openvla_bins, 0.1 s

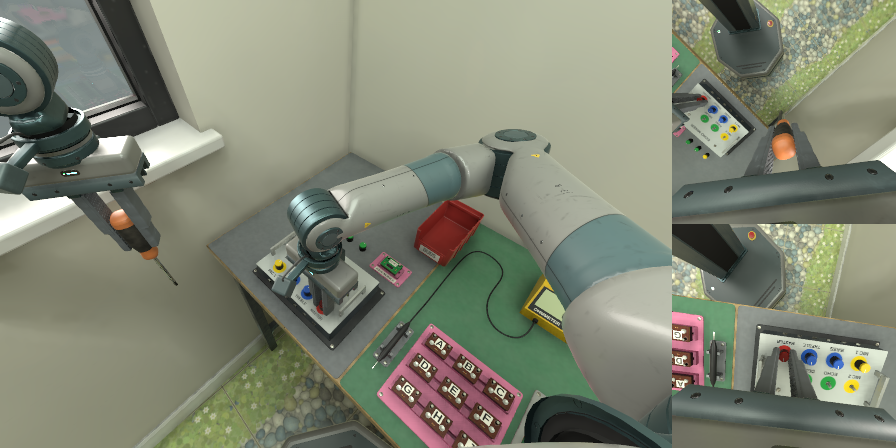R -25 164 612, 0 66 76, -72 -52 45, 18. L -312 23 473, 0 66 75, -98 16 -14, 29. Base. Head -12 49. Camera 630, 0 -66 -75

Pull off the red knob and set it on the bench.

128 125 125 128 128 128 0 128 128 128 128 128 128 0 128 128 128 128 128
